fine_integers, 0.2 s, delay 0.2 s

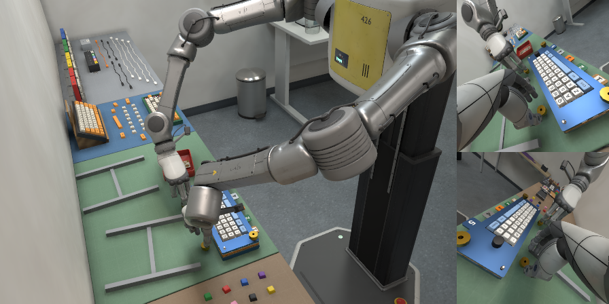R 638 -108 52, 0 0 -100, 0 100 0, 35, tips 14 25 134, 25 77 135, 6 76 135, -11 43 72. L 640 83 54, -1 -1 -100, 0 100 -1, 36, tips 14 -25 134, 26 -77 135, 7 -76 136, -11 -44 71. Base. Camera 826 829 854, -29 -77 -57, -92 39 -7
63804,-10813,5153,10,-31376,-6,3490,1437,2519,13437,2542,7658,13505,648,7601,13513,-1064,4314,7164,64006,8257,5402,-5,-31349,94,3571,1428,-2460,13436,2563,-7673,13543,683,-7628,13557,-1066,-4371,7116,0,0,0

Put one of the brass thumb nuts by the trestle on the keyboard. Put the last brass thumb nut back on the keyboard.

63798,-10853,5046,-9,-31387,5,3493,1423,2501,13444,2541,7663,13503,647,7651,13510,-1062,4313,7130,63948,8234,5015,-56,-31397,99,3606,1425,-2409,13434,2561,-7668,13545,684,-7663,13536,-1066,-4394,7113,-1,1,-2
